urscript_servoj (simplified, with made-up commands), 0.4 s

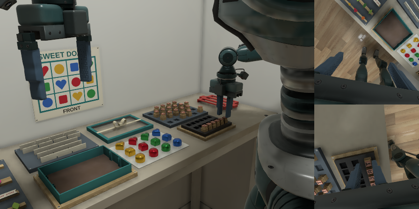R joints -53 41 28 124 47 -80 -56, 172 -430 57, 0 0 -100, -87 49 0, 27. L joints 88 47 -83 120 -89 95 -107, 383 162 296, 0 0 -100, 0 -100 0, 110. Torso joints 507. Base. Camera 91 515 398, 32 -89 -32, -94 -34 -1
right: servoj([-0.9181, 0.7074, 0.4828, 2.1701, 0.8168, -1.4008, -0.9859])
right: rq_move(193)
left: servoj([1.5294, 0.8189, -1.4500, 2.0904, -1.5504, 1.6629, -1.8706])
left: rq_move(0)
set_torso([0.507])
set_base([0.000, 0.000, 0.0000])

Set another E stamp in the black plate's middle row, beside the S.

right: servoj([-0.6754, 0.8694, 0.3985, 1.9633, 0.9252, -1.4453, -1.0009])
